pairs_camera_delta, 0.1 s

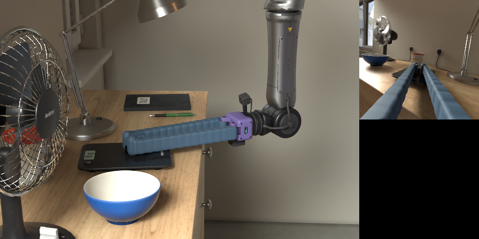R -109 56 1459, -92 14 -36, -38 -28 88, 13. Camera 539, -1 -95 -30

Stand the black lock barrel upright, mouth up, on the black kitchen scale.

position x=+0 y=+0 z=+0 rotation rx=-0.1 ry=+0.0 rz=+0.0 grip=+20
